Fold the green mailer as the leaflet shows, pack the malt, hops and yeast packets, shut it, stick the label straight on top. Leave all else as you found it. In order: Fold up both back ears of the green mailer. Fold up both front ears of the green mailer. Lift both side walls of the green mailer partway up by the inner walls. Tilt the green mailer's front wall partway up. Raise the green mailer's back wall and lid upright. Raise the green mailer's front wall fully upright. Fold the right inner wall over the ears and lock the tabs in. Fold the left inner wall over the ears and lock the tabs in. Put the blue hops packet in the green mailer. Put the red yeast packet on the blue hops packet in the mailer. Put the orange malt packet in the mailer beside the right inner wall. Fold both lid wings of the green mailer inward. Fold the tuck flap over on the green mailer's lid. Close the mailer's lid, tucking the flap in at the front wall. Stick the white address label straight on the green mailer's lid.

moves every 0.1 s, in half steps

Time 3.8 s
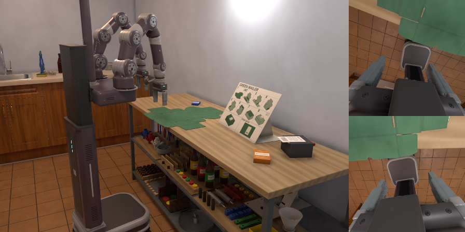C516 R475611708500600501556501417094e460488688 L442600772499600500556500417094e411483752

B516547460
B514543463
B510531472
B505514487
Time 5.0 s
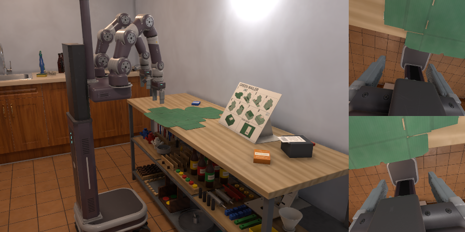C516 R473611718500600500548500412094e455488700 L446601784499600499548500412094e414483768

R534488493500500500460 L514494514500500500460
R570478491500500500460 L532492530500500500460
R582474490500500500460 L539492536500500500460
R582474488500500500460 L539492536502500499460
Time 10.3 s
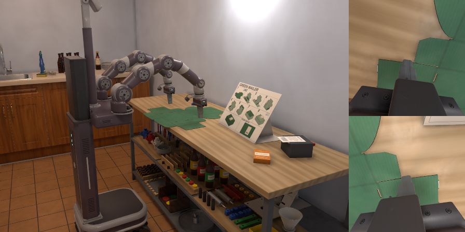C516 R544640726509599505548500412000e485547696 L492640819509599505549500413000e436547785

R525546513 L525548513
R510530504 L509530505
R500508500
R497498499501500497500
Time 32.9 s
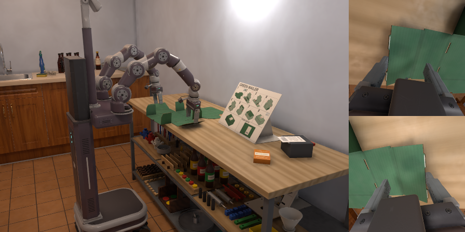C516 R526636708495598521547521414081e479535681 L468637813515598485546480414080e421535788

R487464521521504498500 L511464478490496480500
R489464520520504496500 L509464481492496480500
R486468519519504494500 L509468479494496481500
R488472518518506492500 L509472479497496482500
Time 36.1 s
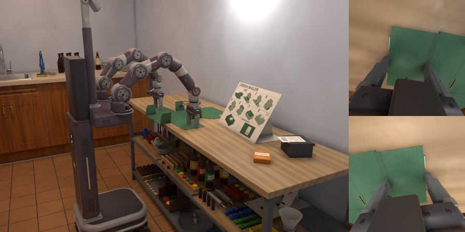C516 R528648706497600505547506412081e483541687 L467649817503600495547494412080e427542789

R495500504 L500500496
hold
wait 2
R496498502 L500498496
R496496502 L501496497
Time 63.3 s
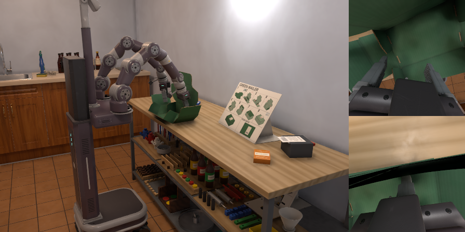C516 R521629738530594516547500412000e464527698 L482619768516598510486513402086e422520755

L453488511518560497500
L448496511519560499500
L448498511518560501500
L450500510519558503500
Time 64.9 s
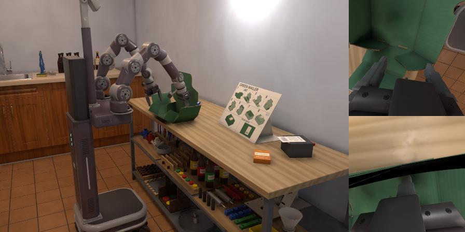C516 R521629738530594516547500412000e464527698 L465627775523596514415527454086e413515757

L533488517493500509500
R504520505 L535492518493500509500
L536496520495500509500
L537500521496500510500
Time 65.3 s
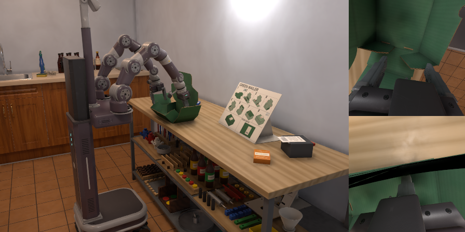C516 R521629738530594516547500412000e464527698 L472625778515599508413517453086e418517760

L538504523496500510500
L537508521495500509500
L536512520495500509500
L532514519495500509500
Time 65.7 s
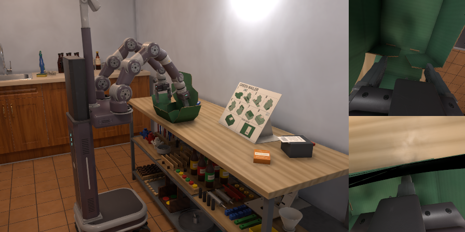C516 R521629738530594516547500412000e464527698 L479626782506600503412506453086e425523764

L526514515497500508500
L521514513499500507500
L514512507
L506508504
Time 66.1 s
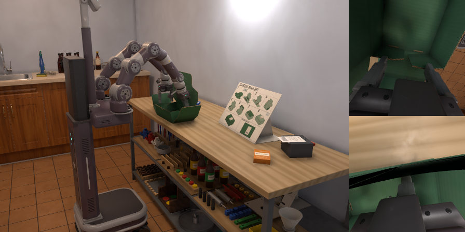C516 R521629738530594516547500412000e464527698 L483628784501600501412501453086e430528766

hold
hold
L503506503500500500497
L503510501500496500500
L504514500501492497493
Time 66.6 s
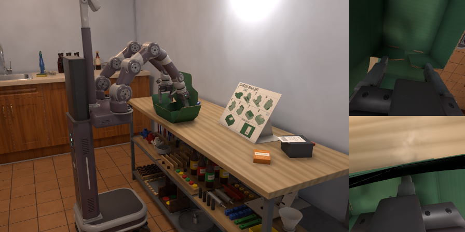C516 R521629738530594516547500412000e464527698 L483628784501600501412501452083e431528766

L506516500502492499500
L504518500502496499494
L503518501
L503518501500498500491
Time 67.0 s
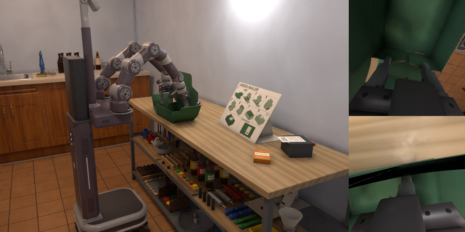C516 R521629738530594516547500412000e464527698 L484629784501600501414502449070e432529766

L503518501
L503516503
L503516501
L501518502
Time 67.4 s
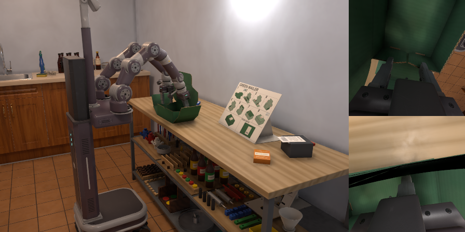C516 R521629738530594516547500412000e464528698 L484630784501600500414501449061e433530767

hold
L501520502
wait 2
R504490498
R502474495
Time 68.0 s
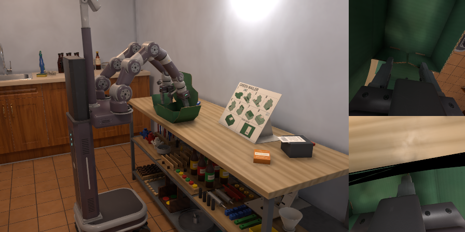C516 R521627737530594516547500412000e464527697 L485630784500600500414500449061e433530767

R498454479503500497500
R492436460505500496500
R499434440510500498500
R513442426516500502511 L500518500
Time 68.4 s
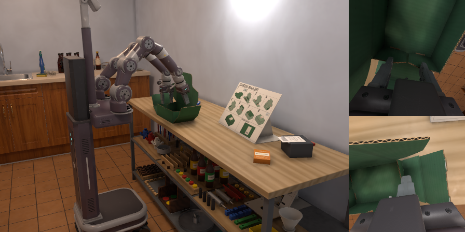C516 R521614726532592522547505412000e457518688 L485630784501600500414501449061e432530767

R534458419523502508500
R552476416531502511514
R557498418535502511500
R553518424536502509504
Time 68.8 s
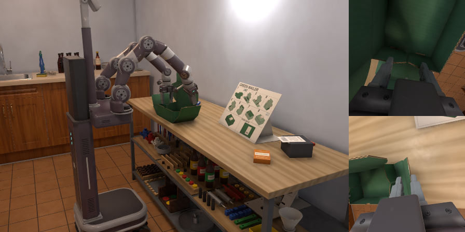C516 R531611708524587543545529416024e461518674 L485630784501600501414501449061e432530767

R546536433535504507500
R536550446535504507514
R523560473533504506500
R512564502528504506514
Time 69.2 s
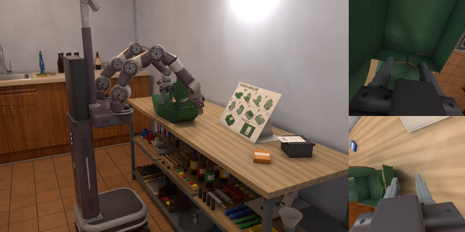C516 R538623698521574564540553425050e475530664 L485630784500600501414501449061e432530767

R493548531520504507500
R480528551516502507508
R471512562514500507500
R468504563512500508505
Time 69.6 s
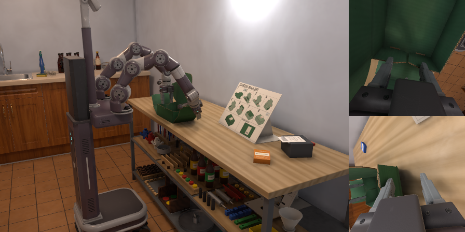C516 R533628709518566573536564432065e480536665 L485630784500600501414501449061e432530767

R468500563515498509500
R469496561515496511503
R471494555509496511500
R471492551501494508500
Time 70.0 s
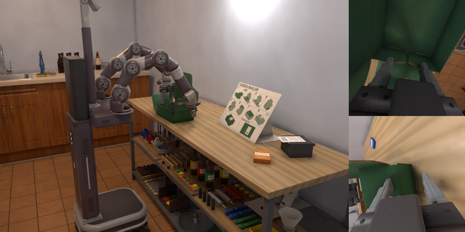C516 R527627722511561578532572439068e479537671 L485630784500600501414501449061e432530767

R474494547499492507500
R476498547497490508500
R478502546494490507500
R477504544492490506500
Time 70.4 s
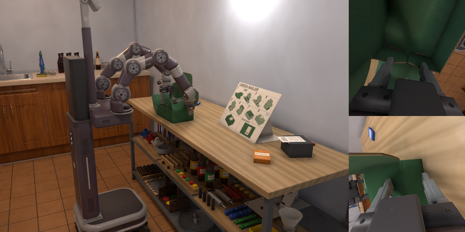C516 R521627732502565576533571438067e478536677 L485630784501600501414501449062e432530767

R478508541487488505500
R480512536482488503500
R488510522487494501500
R497506508496498500500
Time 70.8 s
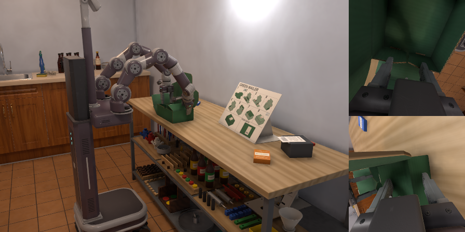C516 R518629738497571570535566434068e477536683 L485630784501600501414501449062e432530767

hold
R501502502498500501497
hold
hold
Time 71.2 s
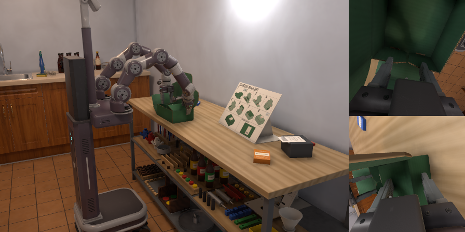C516 R518629738496572569535566434065e477536683 L485630784501600501414501449062e432530767

R498508505475496491500
R497516508450494484500
R500518511441496479500
R504520509440496475497
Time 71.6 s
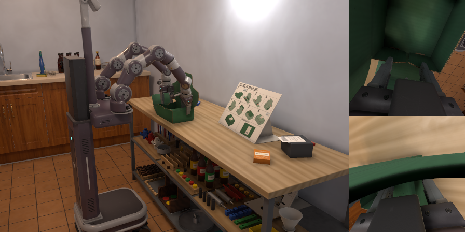C516 R518632739504591540544535417065e473532691 L485630784500600501414501449062e432530767

R506528510443498472500
R509530507448500469500
R513536499459500469500
R514542492471500471492
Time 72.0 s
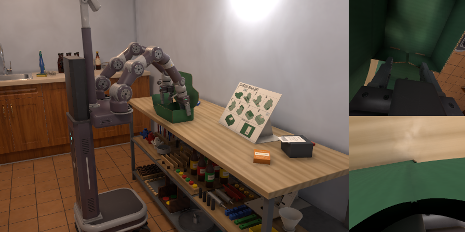C516 R520639740524597508547495412055e468533703 L485630784500600500414500449062e432530767

R512538488485500478500
R509528485493500483492
R507516486
R505508487497500499483
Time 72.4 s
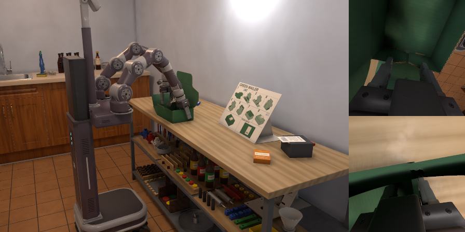C516 R521644737533594503546487412036e468537706 L485630784500600500414500449062e432530767

R508502488
R505502491499500498490
R503500492499500498470
R502498495
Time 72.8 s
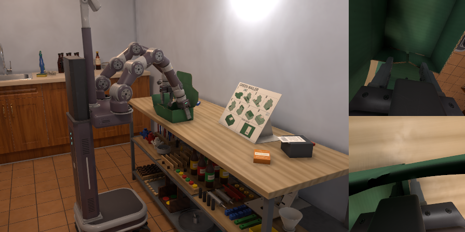C516 R522644736533594505547488412018e469537705 L485630784500600500414500449062e432530767

hold
hold
hold
hold
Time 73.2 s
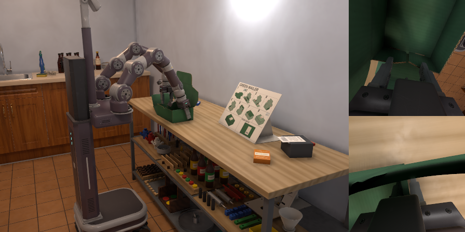C516 R522644736532594506547490412017e469536704 L485630784500600500414500449062e432530767

hold
hold
R504502494
hold
R506506493
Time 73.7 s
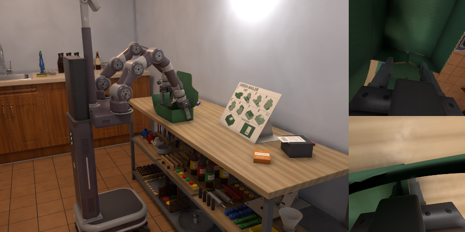C516 R522644736532594507547490412017e469536704 L485630784500600500414500448062e432530767

R506512493
R504516494
R504520494
R504526494
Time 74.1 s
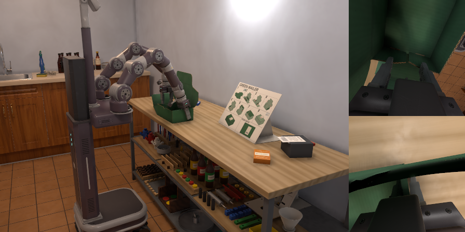C516 R522644736533594507547491412017e470537704 L485630784501600500414501448061e433530767

R504530494
L501520502
hold
hold
R503526492488498498507
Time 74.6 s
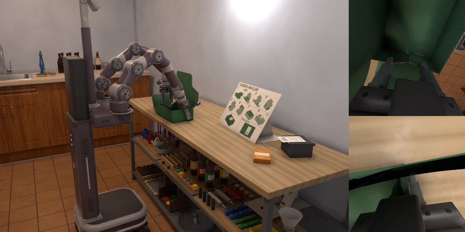C516 R522645736533594508546491412017e470537704 L485630784501600500414501448061e433530767

hold
R504524494490500498507
hold
R505522496492502497507
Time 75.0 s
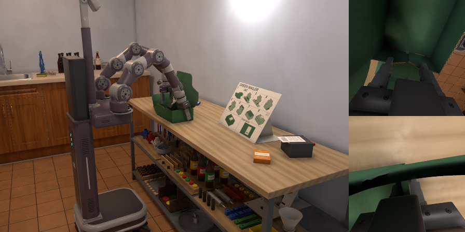C516 R522646736532595506548489413019e470538705 L485630784501600500414501448061e433530767

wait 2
R505524496494502496508
hold
R505526496
hold
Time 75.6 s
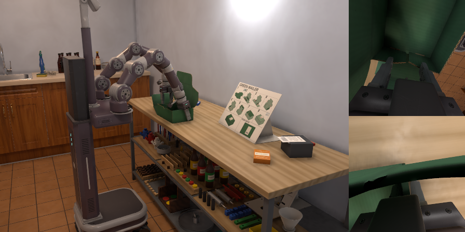C516 R522646736532595505548489413020e470538705 L485630784501600500414501448061e433530767

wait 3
R507526495
R507528495
hold
R506530498
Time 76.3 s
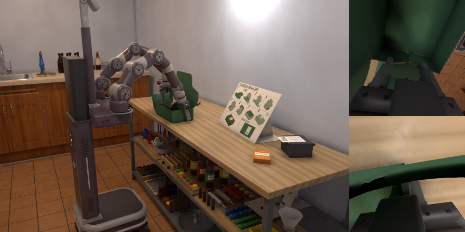C516 R522646736532595505547489412020e471538705 L485630784501600500414501448061e433530767

hold
hold
hold
hold
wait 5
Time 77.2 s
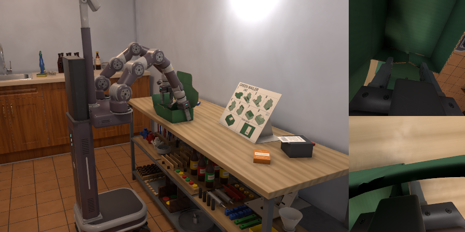C516 R522646736532595505547489412020e471538705 L485630784501600500414501448061e433531767

hold
hold
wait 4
R503502501500500500500
hold
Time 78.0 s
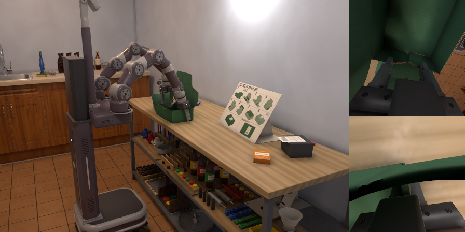C516 R521646735529596505547490412019e471538705 L485630784500600500414500448061e433530767

hold
hold
R501500502500500500500
hold
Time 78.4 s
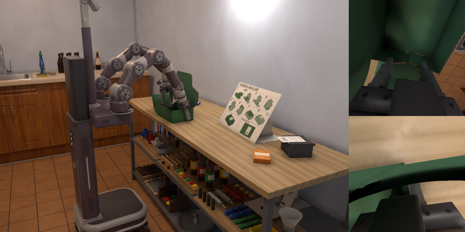C516 R522646736529595506547491412019e470537705 L485630784500600500414500448061e433530767

hold
hold
R500500500500500500500
hold
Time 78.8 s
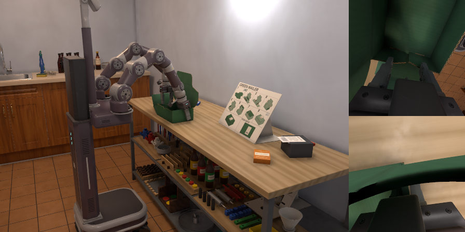C516 R522645736529596506546491412018e470537705 L485630784500600500414500448061e433530767

hold
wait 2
R504510498497498497510
R507526497494498492505
R508532499494498492500
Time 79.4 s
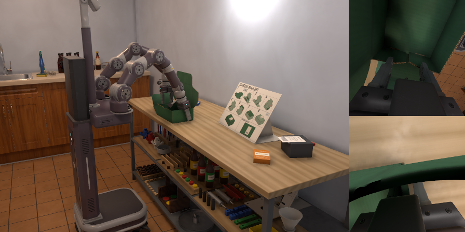C516 R522646735531595505547489413028e470538705 L485630784501600500414501448061e433530767

R506532498496500495500
L499522503
hold
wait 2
R506530498
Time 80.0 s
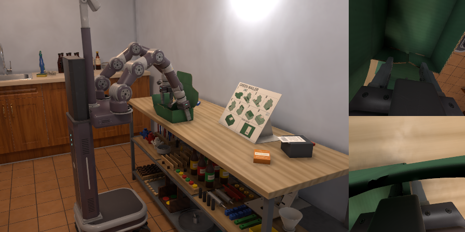C516 R522646736531595505548489413024e471538705 L485630784501600500415501448061e433530767

hold
hold
hold
R507530497495502493497
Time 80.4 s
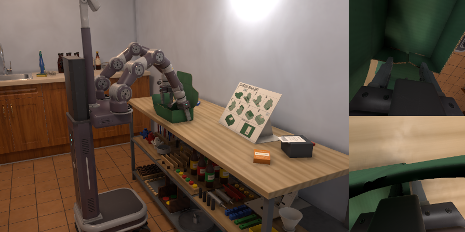C516 R522646736531595505547489413025e471538705 L485630784501600500415501448061e433530767

hold
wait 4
L500522500
hold
hold
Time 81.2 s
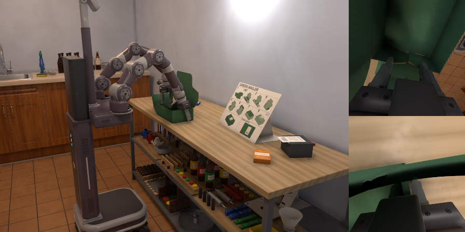C516 R522646736532595505547489412023e471538705 L485630784501600500414501448061e433530767

hold
hold
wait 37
R506528498496500495500
hold
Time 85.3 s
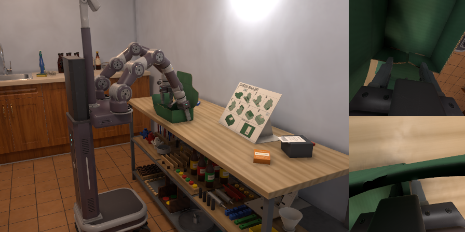C516 R522646736531595505547489412023e471538705 L485630784501600500414501448061e433530767

R507528497496500495497
hold
R507528497495500493500
hold
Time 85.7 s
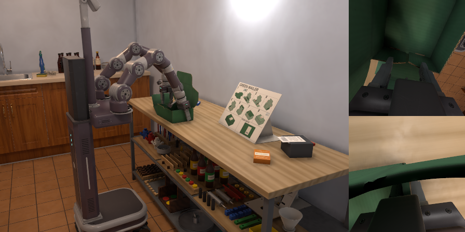C516 R522646736531595505547489413022e471538705 L485630784501600500414501448061e433530767

hold
hold
L500522500502500499504
hold
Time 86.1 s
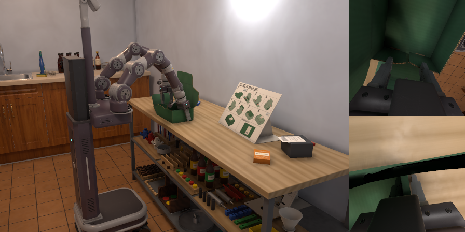C516 R522646736531595505547489413022e471538705 L485630784501600500414501448062e433530767

L498522501
hold
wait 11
R507520497
R507510497
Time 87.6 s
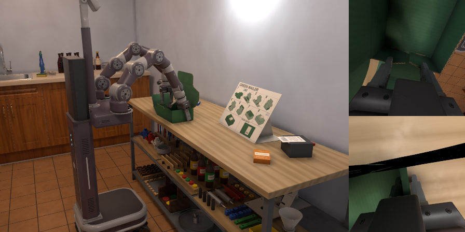C516 R522646736531595505547489413022e471538705 L485630784502600501414502448064e432530767

R507502497
R507496497 L496522500502500499504
hold
hold
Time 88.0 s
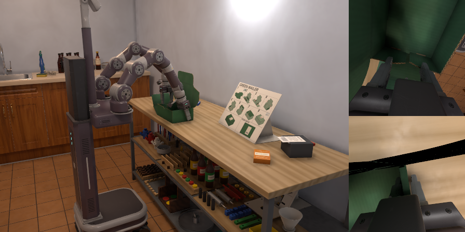C516 R522646735532595503547487413021e470538705 L485630784502600501414503448064e432530767

R506500500
hold
hold
L493524499
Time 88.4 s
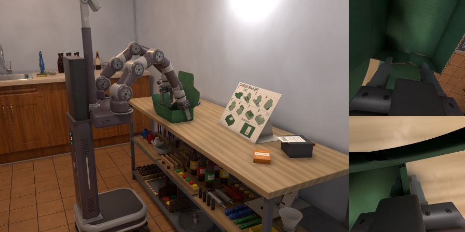C516 R522645735532595504547487413021e470537705 L485630784502600501414503448065e432530767

hold
hold
L492522497
L490522496
hold
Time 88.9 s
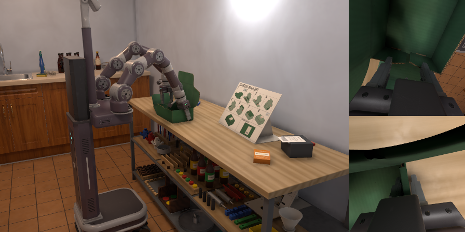C516 R522645736533594504547487413021e469537705 L485630784503600502414503448065e432529766

L487520495
hold
hold
hold
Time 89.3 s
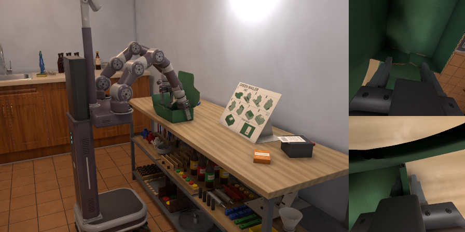C516 R522645736533594504547487413021e469537705 L485630784503600501414503448066e431529766

L490518498498500505500
L492514497497500508500
L493516499497500508500
R503502497 L493516499497500508500
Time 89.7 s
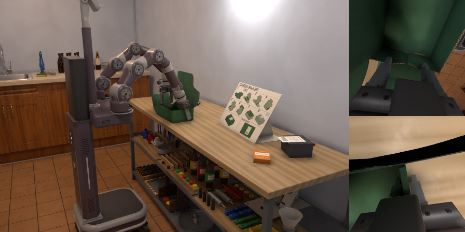C516 R522645736533594504547487413021e469537705 L484630784500600500414500449067e432530767

R503502497499500498497 L496516500
hold
hold
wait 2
R501500502497500497534
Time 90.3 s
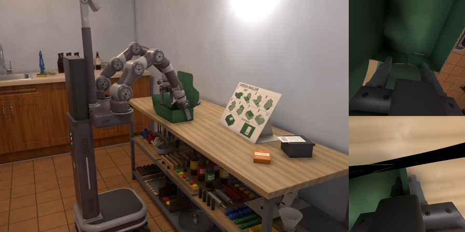C516 R522645736533594504547488413020e470537705 L484630784499600500414499449066e432530767

R498498505
R496496510
R496496512
R496496512
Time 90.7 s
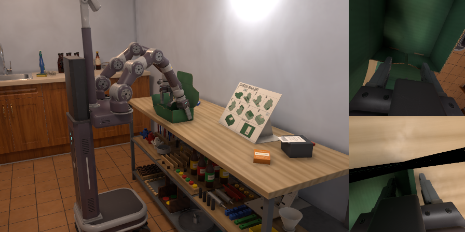C516 R521645737533594503547486413055e468537706 L484630783499600500414499449067e433530767

R496496510
hold
R501498502
hold
